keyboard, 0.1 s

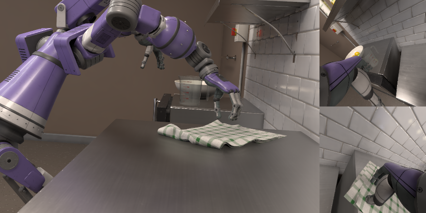R 228 192 1172, 5 100 -5, 78 -7 -62, 39, tips 15 20 124, 21 74 125, 4 74 125, -13 75 122. L -28 71 1691, 0 100 0, -75 0 -66, 96, tips 15 12 123, 21 -106 124, 4 -106 125, -13 -107 122. Camera 1144, 1 15 99, 100 -6 0

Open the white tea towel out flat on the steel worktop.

R> a3 f8 w1
